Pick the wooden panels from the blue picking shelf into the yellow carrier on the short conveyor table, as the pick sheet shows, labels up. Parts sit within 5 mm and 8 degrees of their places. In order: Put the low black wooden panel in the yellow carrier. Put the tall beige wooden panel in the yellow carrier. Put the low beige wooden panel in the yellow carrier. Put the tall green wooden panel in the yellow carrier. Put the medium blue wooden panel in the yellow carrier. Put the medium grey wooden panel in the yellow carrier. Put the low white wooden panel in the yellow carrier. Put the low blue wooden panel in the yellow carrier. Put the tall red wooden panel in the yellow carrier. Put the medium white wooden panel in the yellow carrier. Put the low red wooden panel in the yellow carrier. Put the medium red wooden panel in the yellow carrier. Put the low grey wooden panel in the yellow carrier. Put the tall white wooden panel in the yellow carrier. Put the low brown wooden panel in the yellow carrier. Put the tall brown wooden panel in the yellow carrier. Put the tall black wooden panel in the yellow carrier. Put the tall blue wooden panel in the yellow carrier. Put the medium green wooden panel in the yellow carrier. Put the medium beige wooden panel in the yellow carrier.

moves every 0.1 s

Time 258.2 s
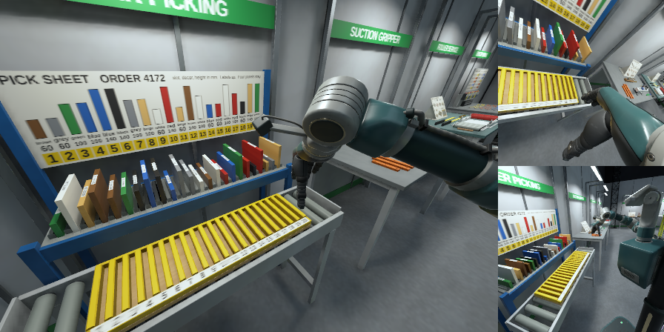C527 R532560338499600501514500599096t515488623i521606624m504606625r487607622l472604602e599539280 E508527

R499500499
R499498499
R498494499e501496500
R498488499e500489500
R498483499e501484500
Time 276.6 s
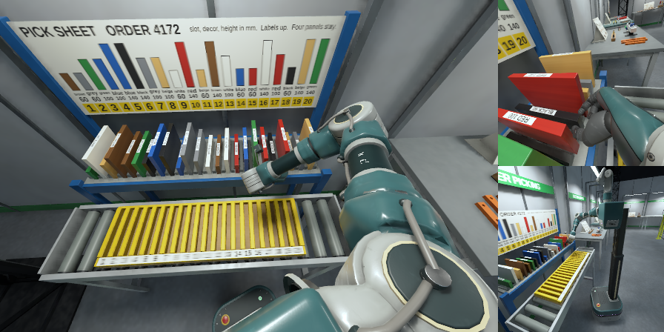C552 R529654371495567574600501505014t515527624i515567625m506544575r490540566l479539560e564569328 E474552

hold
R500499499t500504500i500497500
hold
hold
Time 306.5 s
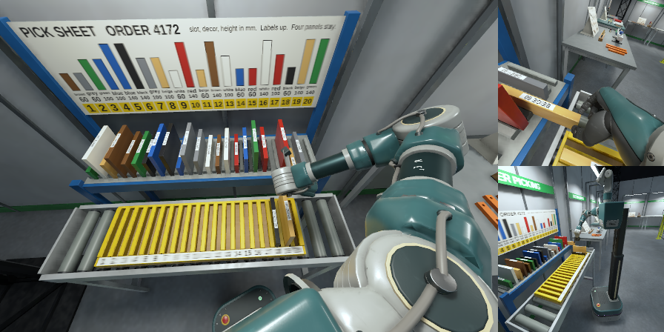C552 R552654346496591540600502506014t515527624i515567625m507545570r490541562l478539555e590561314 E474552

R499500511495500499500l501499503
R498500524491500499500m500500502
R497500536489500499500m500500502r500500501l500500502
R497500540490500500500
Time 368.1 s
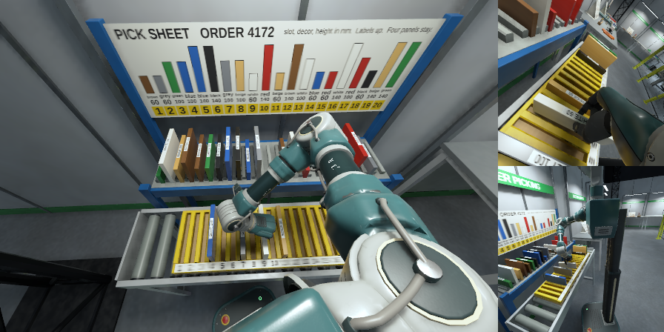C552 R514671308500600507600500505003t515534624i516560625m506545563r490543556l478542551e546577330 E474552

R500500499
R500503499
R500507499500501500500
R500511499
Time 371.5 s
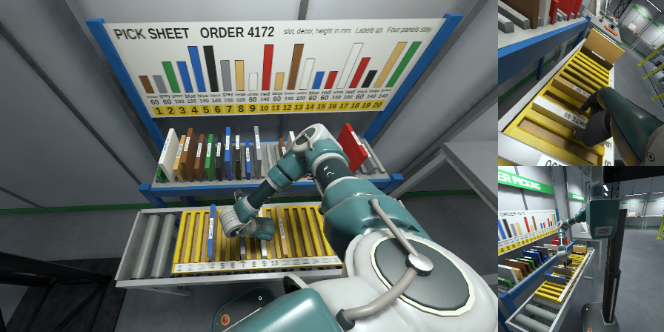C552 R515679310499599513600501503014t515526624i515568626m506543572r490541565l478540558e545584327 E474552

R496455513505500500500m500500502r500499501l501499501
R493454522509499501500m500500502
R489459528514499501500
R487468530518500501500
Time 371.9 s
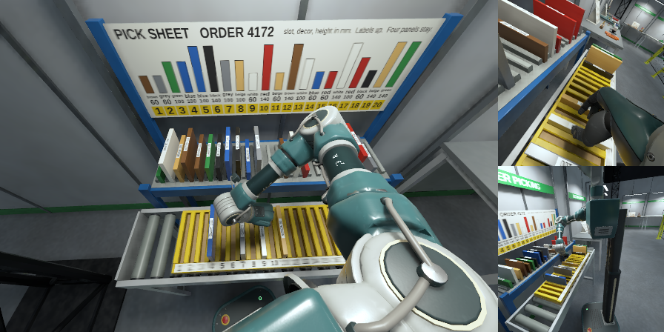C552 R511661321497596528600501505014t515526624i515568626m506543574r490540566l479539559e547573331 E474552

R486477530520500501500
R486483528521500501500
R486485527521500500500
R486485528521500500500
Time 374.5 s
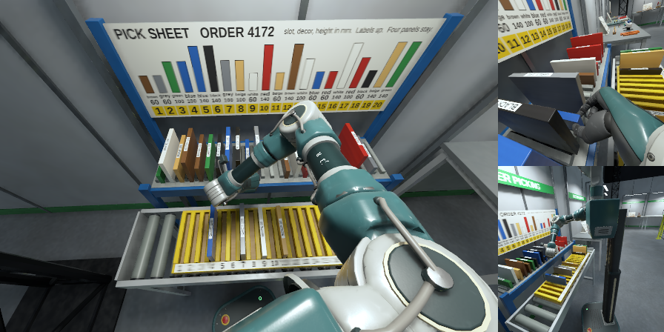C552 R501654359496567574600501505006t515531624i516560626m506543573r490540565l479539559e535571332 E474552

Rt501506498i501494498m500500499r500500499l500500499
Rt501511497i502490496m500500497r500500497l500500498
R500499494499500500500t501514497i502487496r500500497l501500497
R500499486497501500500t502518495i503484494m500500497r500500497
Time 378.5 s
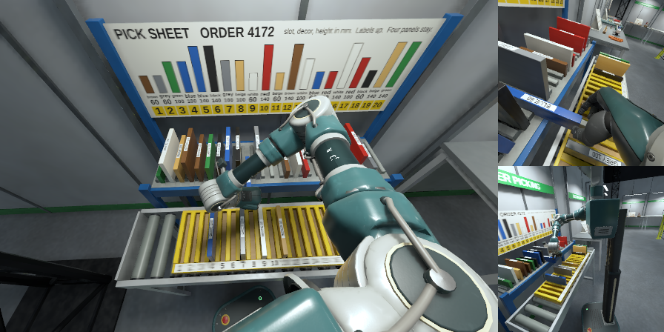C552 R502654334497592538600501505014t515526624i515567625m506544573r490541566l478540559e541567332 E474552

R499500535489500499500
R498501539490500500500m500500501
R498500537493500500500
R498500532495500500500
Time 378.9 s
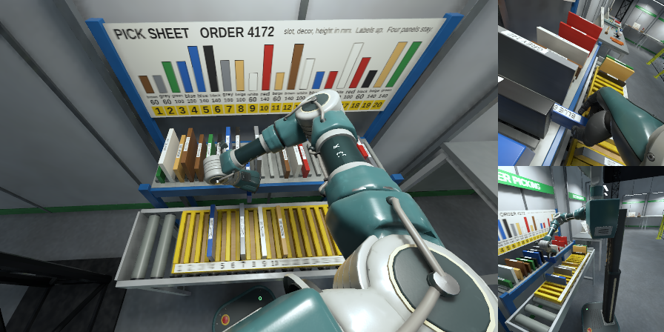C552 R501654349498597525600501504014t515526624i515567625m506544574r490541566l479539559e543564332 E474552

R498500524497500500500
R498500517
R499499508
hold
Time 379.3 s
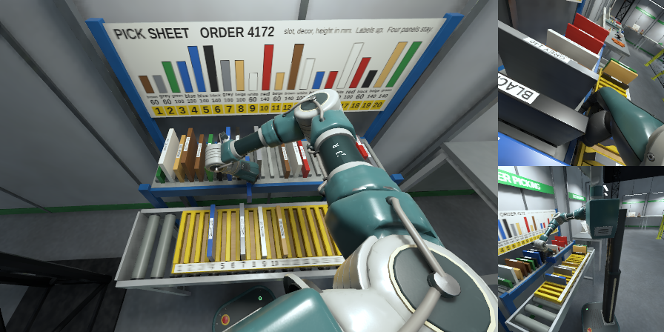C552 R501654357498597522600501504014t515526624i515567625m506544574r490541566l479539559e543564333 E474552

hold
R500500498500500500500
hold
Rt500504500i500496500
hold
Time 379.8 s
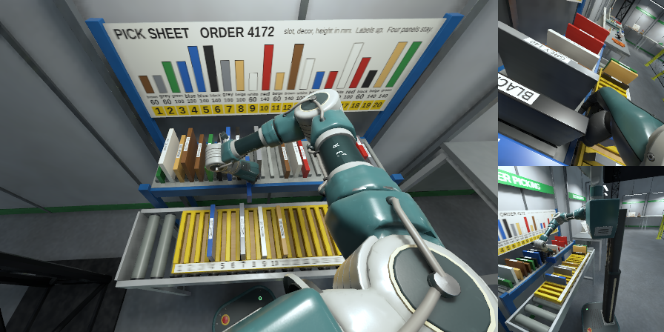C552 R501654357498597522600501504013t515527624i515567625m506544574r490541566l479539559e543564333 E474552

Rt500504500i500495500
Rt500504500i500495500
Ri500495500
Rt500504500i501495500
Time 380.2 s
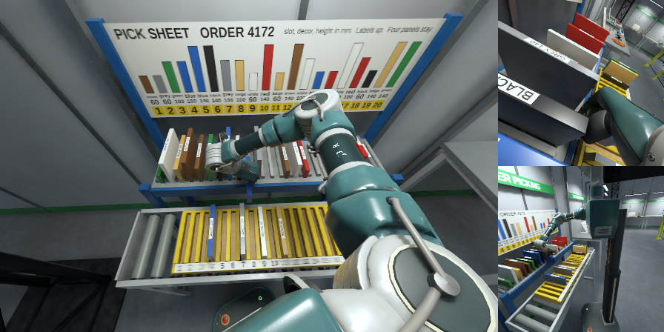C552 R501654357498597522600501504007t515531624i515562626m506544574r490541566l479539559e543564333 E474552

Rt500506498i501493498
Rt502522492i504479491m500500497r500500497l500500498
Rt504535484i506467482
Rt505538481i507465479m500500497l501500497
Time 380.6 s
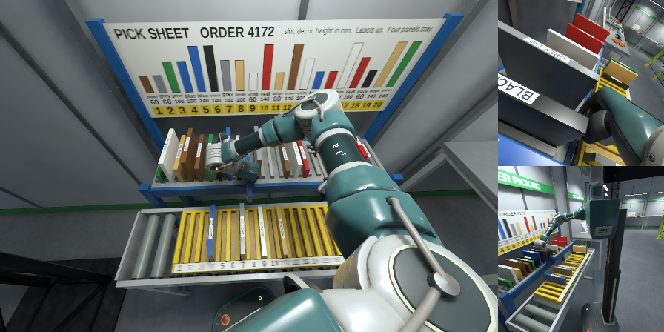C552 R501654357498597522600501504004t515532624i517559625m506544572r490540564l479539558e543564333 E474552

R499492498t505538480i507464479m500500497r500500497
R499480496t505538481m500500497l501501498
R500472486500500500500m500500497r500500497l500500498
R501473469498500499500m500500497r500500497l500500498
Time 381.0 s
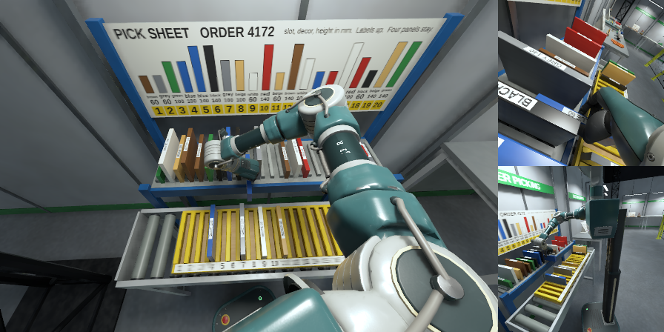C552 R501648355498597522600501504004t515533624i516559625m506544569r490540561l479540555e545561333 E474552

R502482454497500499500e507492500
R501490446497500499500m500500497r500501497l500501498e502498500
R504497443497500499500e501502500
R508500442496500499500m500500497l500501498
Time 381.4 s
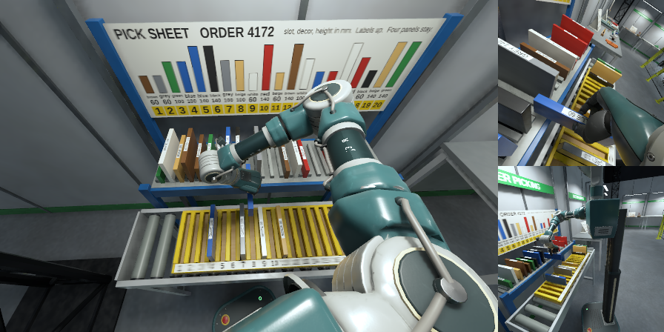C552 R502643335499598519600501505004t515533624i516559625m507544566r491541558l479540553e546559333 E474552

R520506451497500499500m500500497r499501498
R535514464497500499500
R546520477
R551523485498500500500m500501499r500502499l500501499
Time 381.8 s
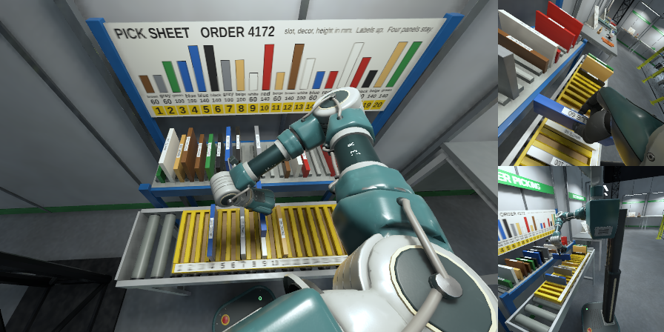C552 R515648320499599515600500505004t515533624i516559625m507544563r490542556l478541551e555563331 E474552

R552523489498500500500
R552523490
R551523489498500499500
R550523488e550512474
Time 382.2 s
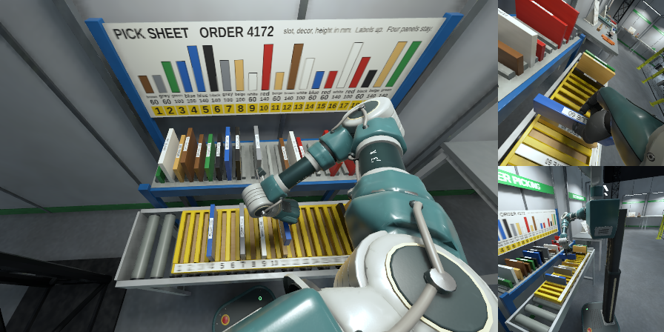C552 R535658316499599513600500505004t515533624i516559625m507545562r490543556l478542551e571565326 E474552

R549522489e553514468
R549521489500501500500e548511466
R543519491e536504472
R535516492e527500478
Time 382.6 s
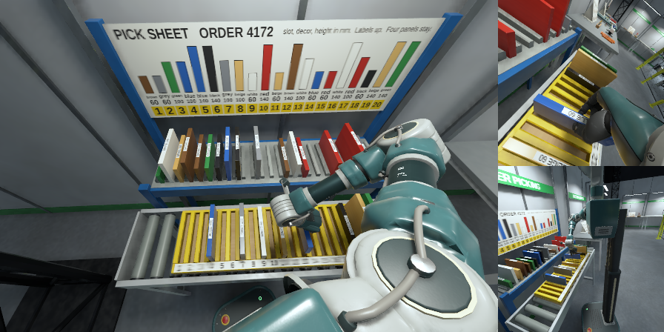C552 R554668313500599512600500504004t515533624i516559625m507545562r490543556l478542551e589570314 E474552

R526512493e522500481
R520508494e516500485
R513505496e510500490
hold
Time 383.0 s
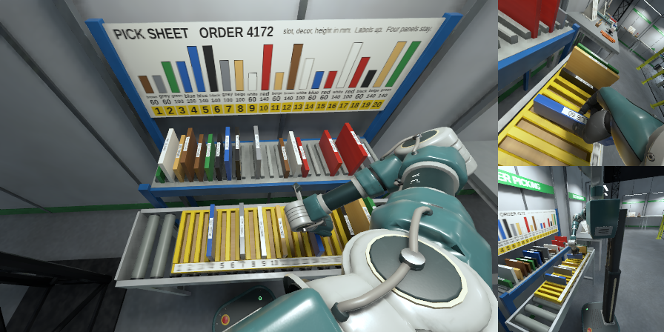C552 R564672311500599512600500504004t515533624i516559625m507545562r490543556l478542551e595570308 E474552

hold
hold
hold
R500503499500500499500
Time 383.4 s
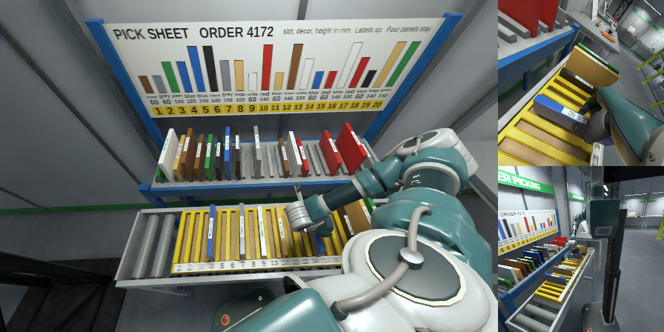C552 R564672311500599512600500504004t515533624i516559625m507545562r490543556l478542551e596570308 E474552

R501507499500501499500
R501511499
R500512499
R499513499
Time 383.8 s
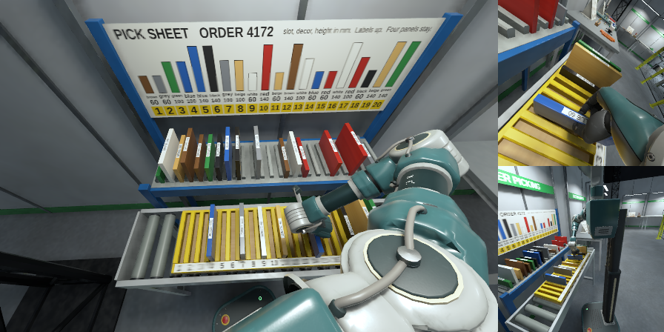C552 R564676311501599512600499503004t515533624i516559625m507545562r490543556l478542551e594573309 E474552

R499513500
R500511504
R499508508
R499505510
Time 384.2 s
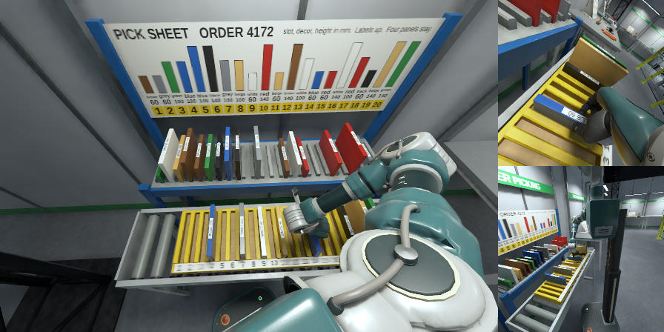C552 R564681313501599512600499503004t515533624i516559625m507545562r490543556l478542551e591575311 E474552

R499503510
R500503505502500500500
R499504499504500500500t507538480i508465480
R499507496505500500500
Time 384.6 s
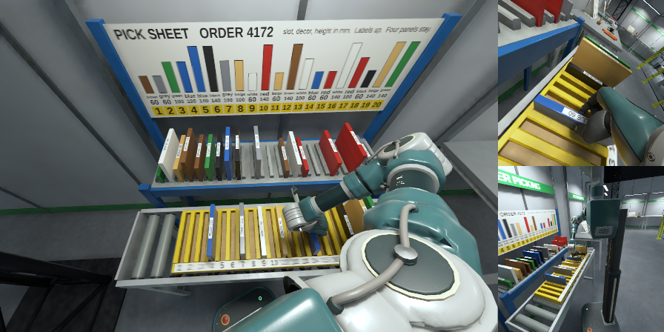C552 R564683315501599514600499503004t514533624i516559625m507545562r490543556l478542551e590576312 E474552

R499509494505500500500
R500506495504500500500
hold
hold
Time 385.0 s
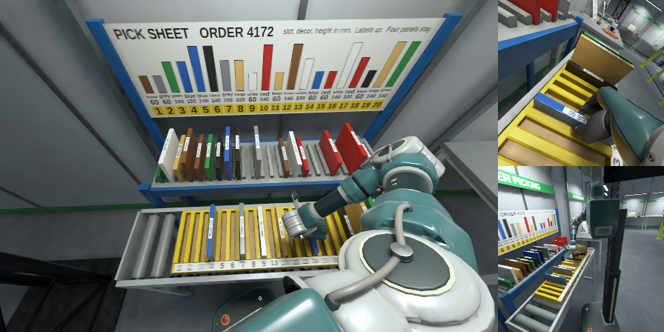C552 R564685314501598519600498503004t515533624i516559625m507545562r490543556l478542551e589579311 E474552

R500500498t505529488i506472487
Rt502510497i502490497
Rt500499500i500501500
Rt500499500i500501500
Rt500499500i500502500
Rt500498500i500502500
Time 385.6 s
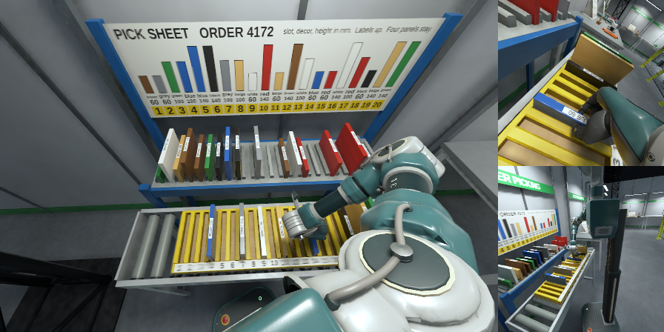C552 R564685313501598519600498503008t516530624i516562626m507545562r490543556l478542551e589579311 E474552

R499499499t500495500i500505500m500500502r500499501l500499501
Rt499495500i499505500r500499502
Rm500499507r500498506l500499504
Rt500499500m500497506r500499504l501497505
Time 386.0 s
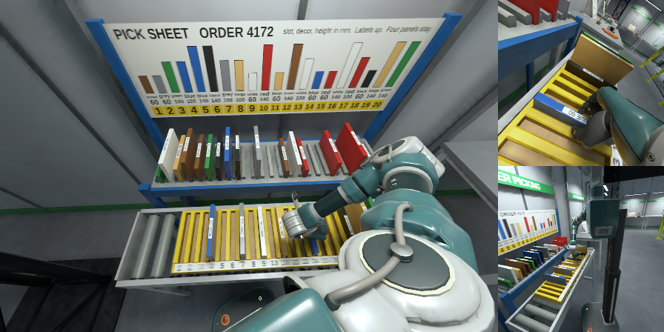C552 R564685313501598519600498503015t515526624i515567626m507544567r490542559l478541553e589579311 E474552

Rm500499507r500498507l501499506
Rt500501500m500501504
R500497499m499501504r500499504l500501503
R500485499r500500502l500500502
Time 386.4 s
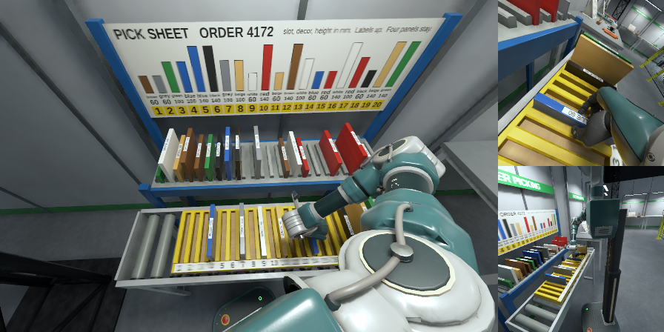C552 R564684313501598519600498503014t515526624i515567626m506544572r490540565l478540558e589579311 E474552

R501472501
R506461509m500500501
R512457519499500500500
R518456527
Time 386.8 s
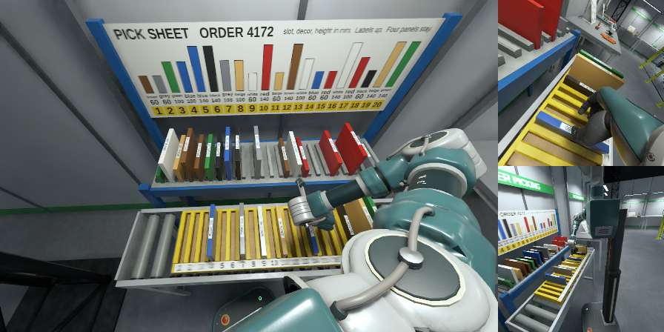C552 R568669319501598518600499503014t515526624i515567626m506543574r490540566l478539559e598569307 E474552

R521458531498499501500m500500501
R522459533
R521459533499500500500
R521459532499500500500
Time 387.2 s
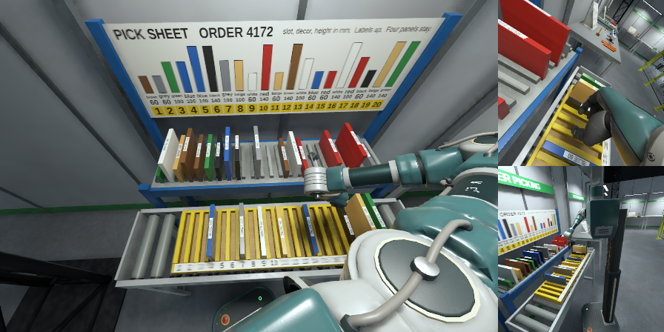C552 R576652332500599516600500504014t515526624i515567626m506543574r490540566l478539559e608558295 E474552

R521460533498500500500
R522460533498500500500
R522460533
R522460534499500501500
